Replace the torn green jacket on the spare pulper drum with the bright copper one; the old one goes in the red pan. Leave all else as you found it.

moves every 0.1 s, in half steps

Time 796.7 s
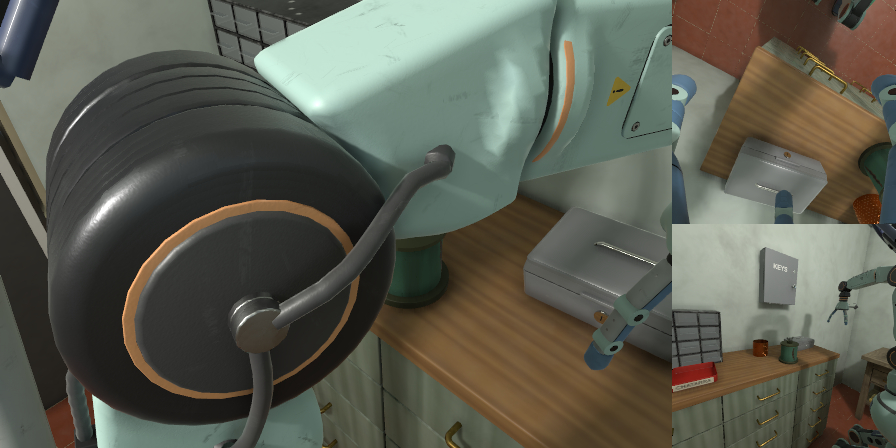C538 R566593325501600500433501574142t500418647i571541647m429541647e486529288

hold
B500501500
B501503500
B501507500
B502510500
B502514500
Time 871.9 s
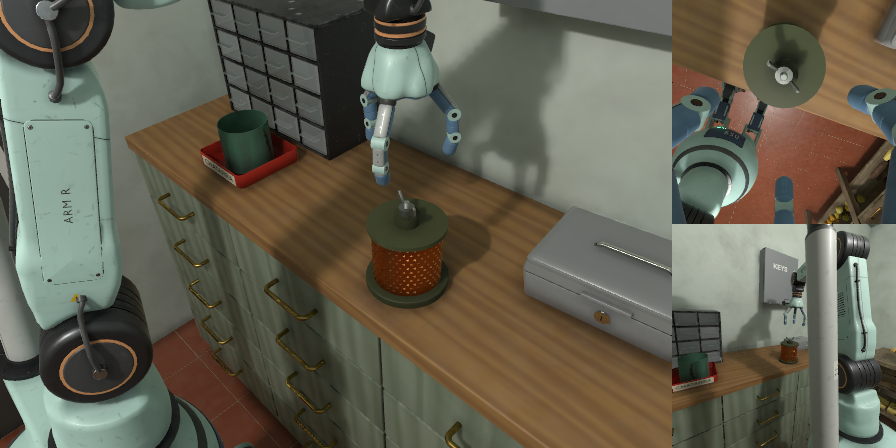C538 R513594407500600500555500416114t500434647i557532647m445532647e435529372

R465470426i503503499
R467482427m497501500
R475488444m499501500
R484492463
R492496483
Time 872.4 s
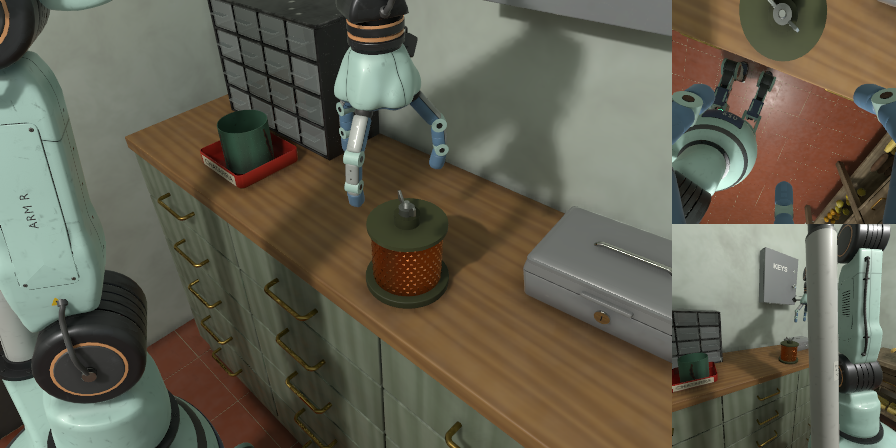C538 R506589392500600500555500416120t500432647i559534646m441534647e422527368

R497498494
hold
hold
hold
hold
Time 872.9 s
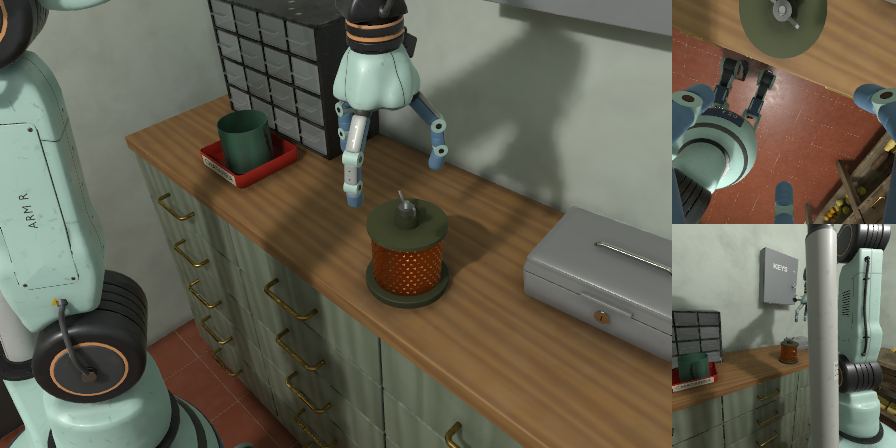C538 R506589392500600500555500416120t500432647i559534646m441534647e422527368

hold
hold
hold
hold
hold
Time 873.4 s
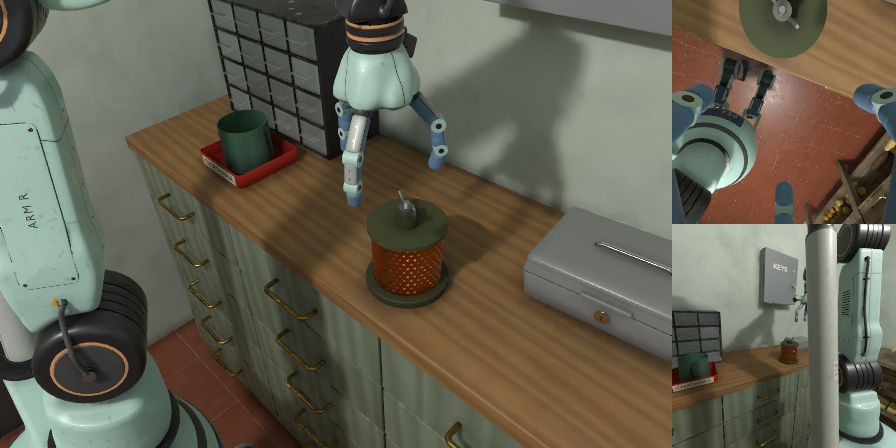C538 R506589392500600500555500416120t500432647i559534646m441534647e422527368

done
